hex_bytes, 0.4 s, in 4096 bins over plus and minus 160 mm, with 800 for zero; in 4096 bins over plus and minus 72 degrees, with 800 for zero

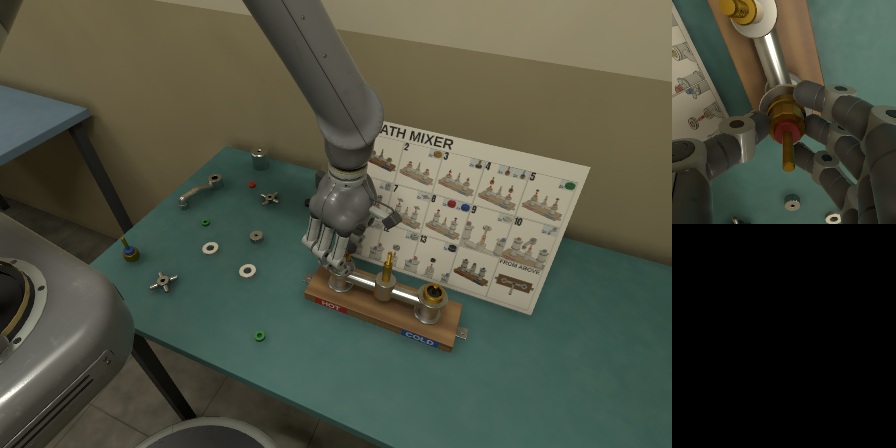R 20 539 477, -1 100 0, -68 -1 -74, 26, tips 0 -23 175, 30 16 176, 0 26 178, -30 16 176. Camera 661, 1 70 71, 100 -1 0

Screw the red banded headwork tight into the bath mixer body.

800800800800800800C5180074C8298008418008008D0829800837800
